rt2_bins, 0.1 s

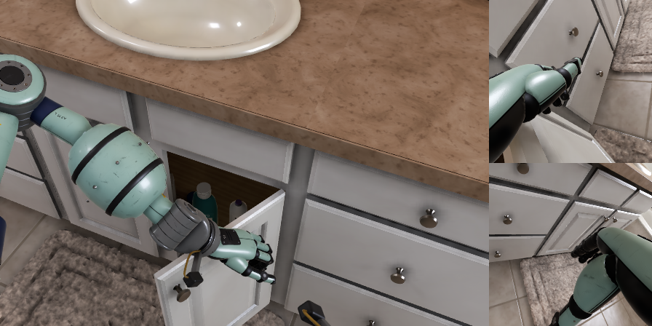R 551 7 601, 0 0 -100, 100 0 0, 96, tips 15 -12 123, 21 106 124, 4 106 125, -13 107 122. L 458 306 442, -3 0 -100, -100 1 3, 0, tips 65 -95 79, 23 -80 105, 5 -84 111, -13 -78 106. Camera 280 -110 1268, 27 61 -75, 92 -38 3

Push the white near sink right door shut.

0 128 128 128 128 128 128 0 128 128 128 128 128 128 128 128 128 128 128 128 127 129 127 127 128 129 255 128 128 128 128 128 128 128 128 128 128 128 128
